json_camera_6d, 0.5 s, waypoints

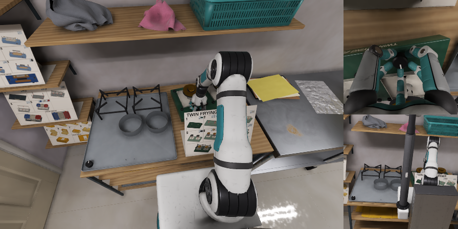R 181 -38 1037, 0 59 80, -67 -60 44, 40, tips 0 -29 146, 27 -8 145, 16 22 146, -17 22 146, -27 -8 145. Base. Camera 896, 0 -59 -81
{"arm": {"position": [0.181, -0.038, 1.037], "rotation": [-0.742, 0.540, -0.398, -0.671, -0.597, 0.440], "gripper": 0.040, "thumb": [0.000, -0.029, 0.146], "index": [0.027, -0.008, 0.145], "middle": [0.016, 0.022, 0.146], "ring": [-0.017, 0.022, 0.146], "little": [-0.027, -0.008, 0.145]}, "base": [0.000, 0.000, 0.000]}

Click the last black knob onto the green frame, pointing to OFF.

{"arm": {"position": [0.136, -0.069, 0.998], "rotation": [-0.748, 0.534, -0.394, -0.664, -0.602, 0.443], "gripper": 0.046, "thumb": [0.000, -0.031, 0.146], "index": [0.030, -0.010, 0.147], "middle": [0.018, 0.025, 0.146], "ring": [-0.019, 0.024, 0.146], "little": [-0.029, -0.009, 0.146]}, "base": [0.000, 0.000, 0.000]}
